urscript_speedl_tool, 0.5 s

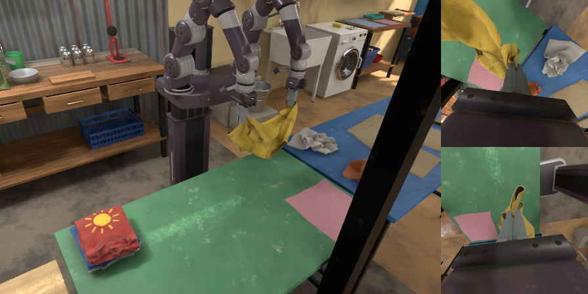R 116 577 1092, 0 100 1, -60 0 80, 5. L 346 575 1265, 1 100 -1, 55 0 83, 3. Base. Camera 1709, 3 55 84, 100 -6 0

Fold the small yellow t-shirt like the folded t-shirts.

speedl(in_tool([-0.001, 0.000, -0.093, 0.00, 0.00, 0.00]), a=5) # right
rq_move(249) # right
speedl(in_tool([-0.003, -0.001, -0.092, 0.00, 0.00, 0.00]), a=5) # left
rq_move(255) # left
set_base([0.000, 0.000, 0.000])
